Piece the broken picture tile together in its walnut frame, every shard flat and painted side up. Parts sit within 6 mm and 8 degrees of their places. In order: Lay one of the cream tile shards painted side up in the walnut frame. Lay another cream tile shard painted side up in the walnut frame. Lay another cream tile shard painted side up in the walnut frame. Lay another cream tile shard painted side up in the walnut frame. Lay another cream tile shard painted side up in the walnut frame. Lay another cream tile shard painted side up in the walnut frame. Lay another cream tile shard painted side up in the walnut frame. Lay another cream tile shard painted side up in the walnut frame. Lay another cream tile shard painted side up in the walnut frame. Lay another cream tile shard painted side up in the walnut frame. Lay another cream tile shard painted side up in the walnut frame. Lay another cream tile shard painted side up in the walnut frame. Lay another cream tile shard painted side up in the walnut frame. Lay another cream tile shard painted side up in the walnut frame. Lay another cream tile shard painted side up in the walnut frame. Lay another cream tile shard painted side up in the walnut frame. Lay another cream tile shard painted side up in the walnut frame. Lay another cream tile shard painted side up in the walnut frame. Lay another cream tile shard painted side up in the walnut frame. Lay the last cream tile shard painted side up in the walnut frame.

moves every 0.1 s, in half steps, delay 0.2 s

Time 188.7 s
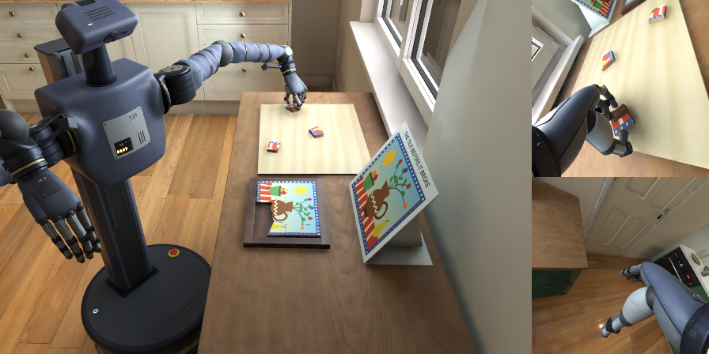C538 R408644394500600500576500435096t515488623i521606624m504606625r487607622l472604602e321635395 L527718653500600500451500587029t516483607i516423607m506456574r490460566l479461559e458650632

L500500500
Lt501496499i501504500
Lt501495499i501505500
Lt501495500
Lt500499500i499500500
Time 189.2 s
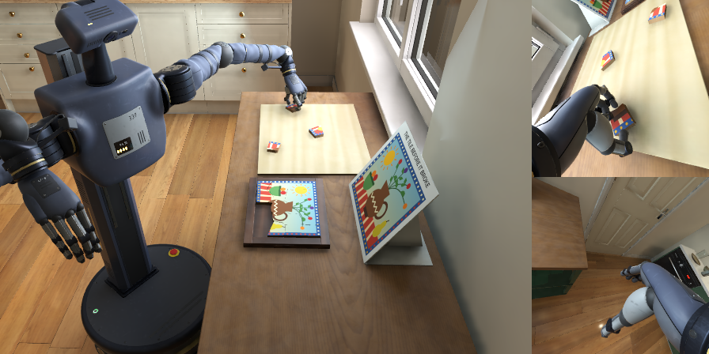C538 R408644394500600500576500435096t515488623i521606624m504606625r487607622l472604602e321635395 L527718653500600500451500587028t516483607i516423607m506456574r490460566l479461559e458651632

Li500502500r500500499
Lt500496499i501505499m500500497r500500497l500500498
Lt500495499i501507498
Lm500500497r500500497l501500497
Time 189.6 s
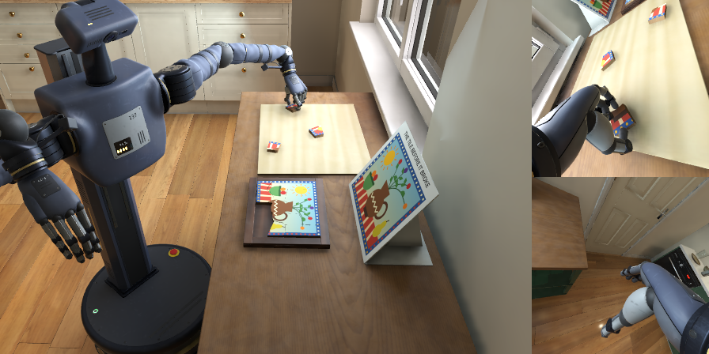C538 R408644394500600500576500435096t515488623i521606624m504606625r487607622l472604602e321635395 L527718653500600500451500587025t517481607i516425608m506456574r490460566l479461559e458651632

Lt500494499i501507498m500500497r500500497
Lm500500497l501499498
Lm500500497r500500497l500500498
Lm500500497l500500498
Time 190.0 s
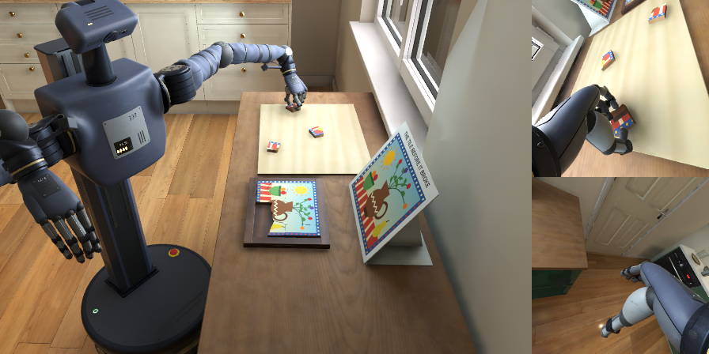C538 R408644394500600500576500435096t515488623i521606624m504606625r487607622l472604602e321635395 L527718653500600500451500587025t517481607i517426608m506456570r490460562l479461556e458651632

L500496500m500500497r500499497l500500498
L500490500
L500480500t500493498m500500497r500499498l500499498
L500472497
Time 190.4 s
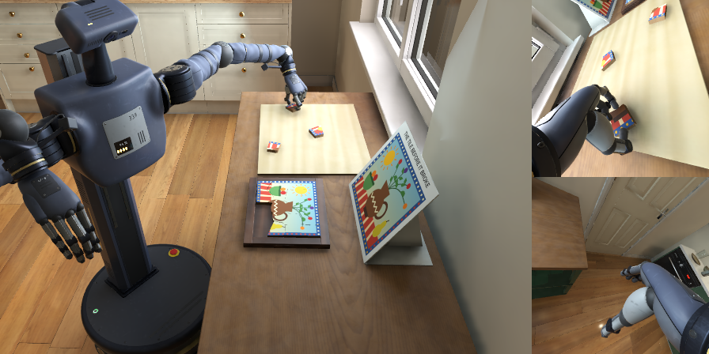C538 R408644394500600500576500435096t515488623i521606624m504606625r487607622l472604602e321635395 L527717653500600500451500587025t516481607i517426608m506456566r490460559l479460554e458651632

L508466488m500499498r500499498l500499498
L518464476
L536466457
L549468439500498500500m500500499r500498499l500499499
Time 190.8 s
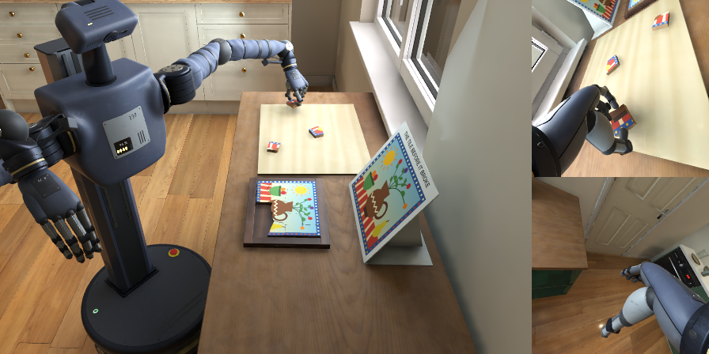C538 R408643394500600500576500435096t515488623i521606624m504606625r487607622l472604602e321635395 L528711651500600500451500587025t516481607i517426608m506455563r490459557l478459552e456648633

L560474420
L568482405500496500500
L571490392500496500500
L570498385500494500500
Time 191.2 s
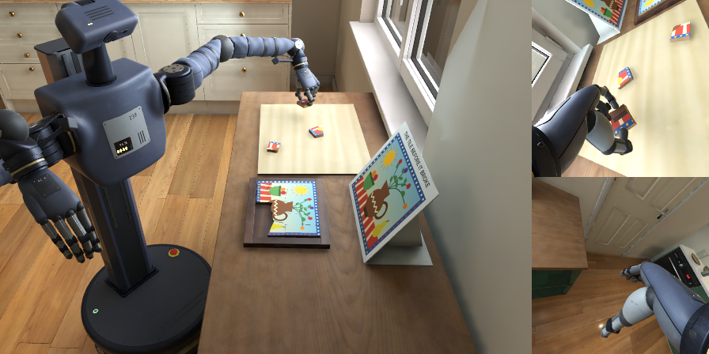C538 R408644394500600500576500435096t515488623i521606624m504606625r487607622l472604602e321635395 L540705637500600500450499587025t516481607i517426608m506455562r490457556l478458550e458645632

L565500378499492499500
L559500376500492497500
L549498372501490499500
L542498369500488500500
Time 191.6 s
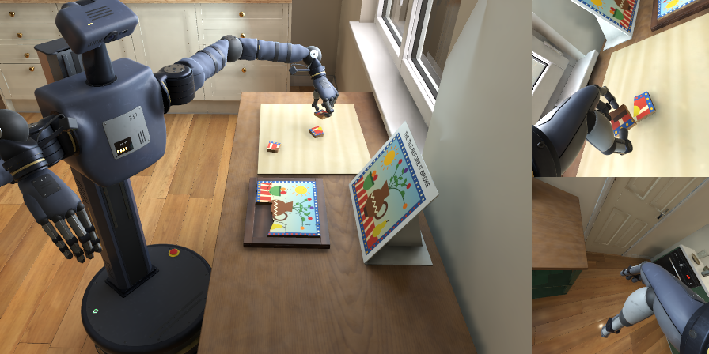C538 R408644394500600500576500435096t515488623i521606624m504606625r487607622l472604602e321635395 L555705612499600500446500584025t516481607i517426608m506455562r490457556l478458550e466644629

L530500366499486499500
L519500364499484499500
L503500364500482500500
L489498365500478500500
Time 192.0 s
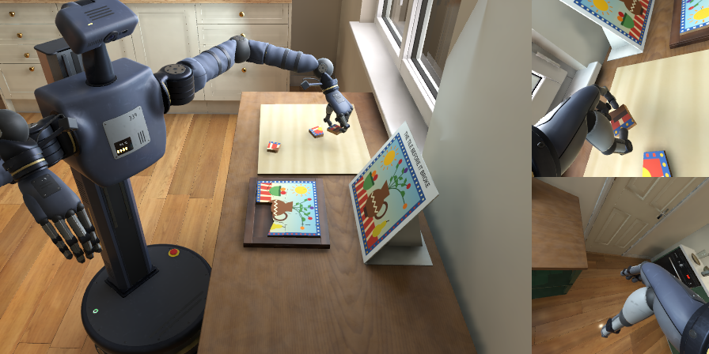C538 R409644394500600500576500435096t515488623i521606624m504606625r487607622l472604602e321635395 L563705583499600500438499579025t516481607i517426608m506455562r490457556l478458550e475643624

L473498367500476497500
L460498371499476499500
L444500376500474500500
L432500381500472500500
